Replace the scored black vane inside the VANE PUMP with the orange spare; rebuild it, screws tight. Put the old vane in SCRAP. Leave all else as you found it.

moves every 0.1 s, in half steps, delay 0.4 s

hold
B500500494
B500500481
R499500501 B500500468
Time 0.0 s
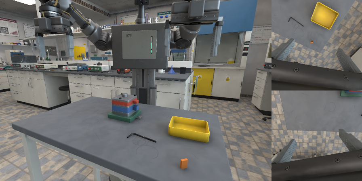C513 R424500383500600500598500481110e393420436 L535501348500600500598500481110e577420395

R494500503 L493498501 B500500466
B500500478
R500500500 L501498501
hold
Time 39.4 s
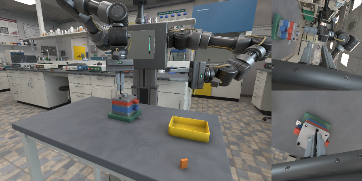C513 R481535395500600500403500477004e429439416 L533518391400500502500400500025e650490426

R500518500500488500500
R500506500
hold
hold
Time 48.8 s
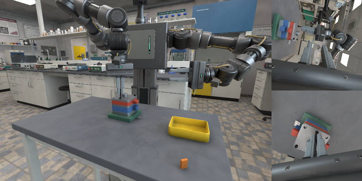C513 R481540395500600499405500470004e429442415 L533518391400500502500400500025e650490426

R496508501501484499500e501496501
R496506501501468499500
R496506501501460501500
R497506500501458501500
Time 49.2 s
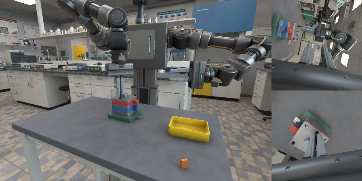C513 R481540395500600500410500456004e430441415 L533518391400500502500400500025e650490426

R497508500501458501500
R497510500500462500500
R497510500500474500500
hold
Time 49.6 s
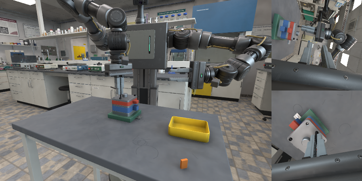C513 R480540395500600500422500438004e430439416 L533518391400500502500400500025e650490426

hold
hold
R499502501501506501500
R500494503501516501500
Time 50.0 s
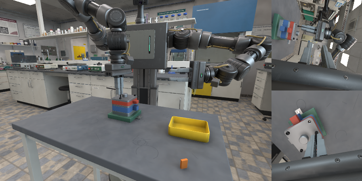C513 R480540395501600499437500422004e430438417 L533518391400500502500400500025e650490426

R501492501501538501500
R504494501500562500500
R506500503500584500500
R504502504500596500500e497516494
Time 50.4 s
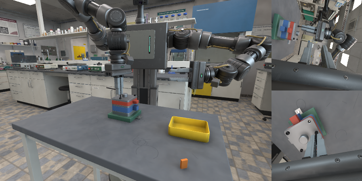C513 R480540395500600500435500424004e430438417 L533518391400500502500400500025e650490426

R504502504500600500500
R504500504500596500500
R504500504500574500500
R501500501500548500500
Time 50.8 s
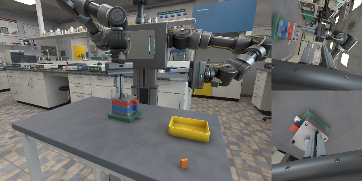C513 R481539395500600500407500462004e430440416 L533518391400500502500400500025e650490426

R501500501500522500500
hold
hold
R500500500
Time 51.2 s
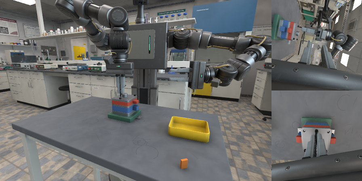C513 R482539396500600500402500521004e429443415 L533518391400500502500400500025e650490426

hold
R500502500
R500504500
R500506500
R497508500500498500500
R497506500500484500500
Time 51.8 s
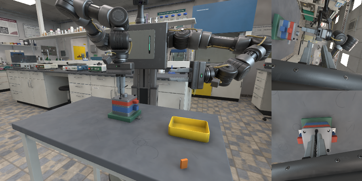C513 R482539396500600500404500527004e429444415 L533518391400500502500400500025e650490426

R496506501500470500500
R496506501501460501500
R494506500501458501500
R494506500500458500500
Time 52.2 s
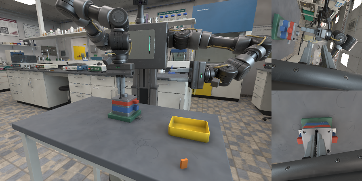C513 R482540396500600500404500527004e429445414 L533518391400500502500400500025e650490426

R494506500500460500500e503490503
R493506498500460500500
R493506498501458501500
R493508498501458501500
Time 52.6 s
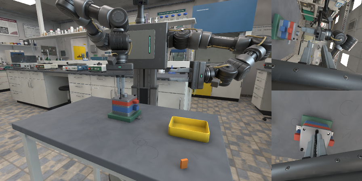C513 R481540396500600500400500498004e429444415 L533518391400500502500400500025e650490426

R494510497500462500500
R496510499500476500500
R496510499
hold
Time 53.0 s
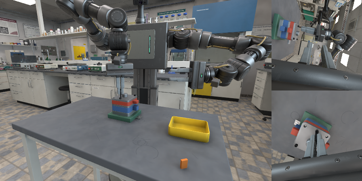C513 R481540396500600500404500473004e429441415 L533518391400500502500400500025e650490426

hold
R494508497501482501500
R494506497500466500500
R494506497499460501500
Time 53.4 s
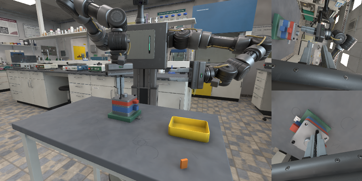C513 R481540396501600500410501456004e429441416 L533518391400500502500400500025e650490426

R494506497499460501500
R494508497501460501500
R494510497501462501500
R494510497500474500500
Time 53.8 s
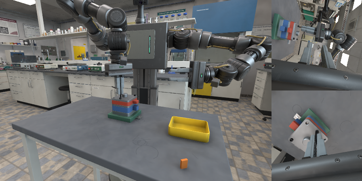C513 R480540396501600500417501444004e429440416 L533518391400500502500400500025e650490426

hold
R497510497
hold
R497508497
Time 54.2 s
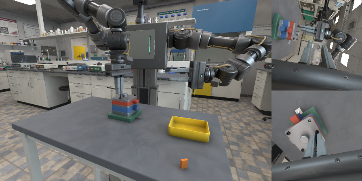C513 R480540396500600500435501424004e430439416 L533518391400500502500400500025e650490426

R497502497
R497494497e507488504
R499482499499502501500
R501472501500508500500
R501480501500528500500
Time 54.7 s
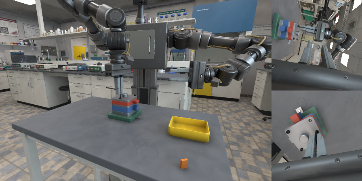C513 R480540396501600500437501422004e430439416 L533518391400500502500400500025e650490426

R501492501500552500500
R503502500500578500500
R503504500500596500500
R504504501500606500500
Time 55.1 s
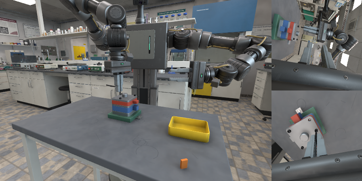C513 R480536395500600500434500425004e430436418 L533518391400500502500400500025e650490426

R507504502500606500500e499520493
R506504500500604500500
R504504501501600501500
R503506500500578500500
